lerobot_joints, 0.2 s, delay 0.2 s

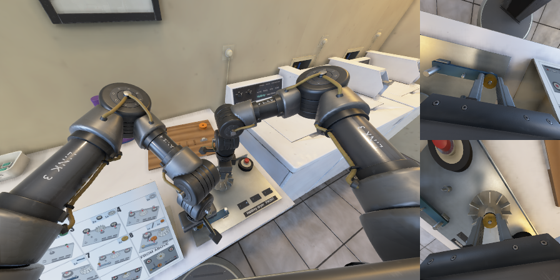R joints 100 12 -113 107 -67 4 97, 471 -94 77, 0 0 -100, 100 -6 0, 27. L joints 97 -10 -116 128 -64 -10 -115, 291 16 37, 0 0 -100, -35 93 0, 27. Torso joints 771. Base. Camera 132 -8 611, 72 -6 -69, -9 -100 0
{"right_j1.pos": 100.3, "right_j2.pos": 11.6, "right_j3.pos": -113.3, "right_j4.pos": 106.8, "right_j5.pos": -67.0, "right_j6.pos": 3.6, "right_j7.pos": 97.1, "right_grip.pos": 25, "left_j1.pos": 97.3, "left_j2.pos": -10.5, "left_j3.pos": -116.2, "left_j4.pos": 127.6, "left_j5.pos": -63.5, "left_j6.pos": -10.5, "left_j7.pos": -115.3, "left_grip.pos": 25, "t1.pos": 771.3, "forward.pos": 0.0, "left.pos": 0.0, "turn_left.pos": 0.0}

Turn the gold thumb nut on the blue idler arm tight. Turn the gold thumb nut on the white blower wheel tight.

{"right_j1.pos": 100.4, "right_j2.pos": 11.5, "right_j3.pos": -113.5, "right_j4.pos": 106.6, "right_j5.pos": -66.7, "right_j6.pos": 3.7, "right_j7.pos": 93.3, "right_grip.pos": 0, "left_j1.pos": 97.1, "left_j2.pos": -10.2, "left_j3.pos": -116.1, "left_j4.pos": 127.6, "left_j5.pos": -63.7, "left_j6.pos": -10.5, "left_j7.pos": -111.7, "left_grip.pos": 0, "t1.pos": 771.4, "forward.pos": 0.1, "left.pos": 0.0, "turn_left.pos": 0.0}
